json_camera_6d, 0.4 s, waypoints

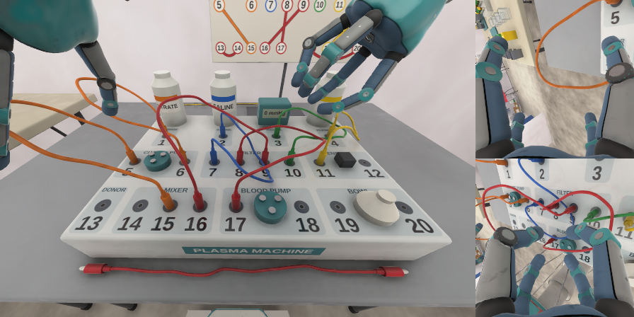R 104 -92 221, -60 60 53, 55 79 -27, 39, tips 0 -26 123, 27 0 124, 0 26 123, -27 0 123. L -197 -66 134, -74 42 53, 60 6 80, 126, tips 0 72 123, 72 0 123, 0 -71 123, -72 0 123. Base. Head 0 41. Camera 1050, 0 -75 -66
{"right": {"position": [0.104, -0.092, 0.221], "rotation": [0.578, -0.130, 0.806, 0.554, 0.787, -0.270], "gripper": 0.039, "thumb": [0.000, -0.026, 0.123], "index": [0.027, 0.000, 0.124], "middle": [0.000, 0.026, 0.123], "ring": [-0.027, 0.000, 0.123]}, "left": {"position": [-0.197, -0.066, 0.134], "rotation": [-0.305, -0.905, 0.296, 0.604, 0.056, 0.795], "gripper": 0.126, "thumb": [0.000, 0.072, 0.123], "index": [0.072, 0.000, 0.123], "middle": [0.000, -0.071, 0.123], "ring": [-0.072, 0.000, 0.123]}, "base": [0.000, 0.000, 0.000], "head": [0.001, 0.716]}

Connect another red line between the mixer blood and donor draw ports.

{"right": {"position": [0.104, -0.092, 0.221], "rotation": [0.578, -0.140, 0.804, 0.565, 0.780, -0.269], "gripper": 0.040, "thumb": [0.000, -0.027, 0.123], "index": [0.027, 0.000, 0.124], "middle": [0.000, 0.026, 0.123], "ring": [-0.027, 0.000, 0.123]}, "left": {"position": [-0.198, -0.066, 0.135], "rotation": [-0.307, -0.904, 0.297, 0.605, 0.055, 0.794], "gripper": 0.126, "thumb": [0.000, 0.071, 0.123], "index": [0.072, 0.000, 0.123], "middle": [0.000, -0.072, 0.123], "ring": [-0.072, 0.000, 0.123]}, "base": [-0.003, 0.000, 0.003], "head": [0.001, 0.716]}
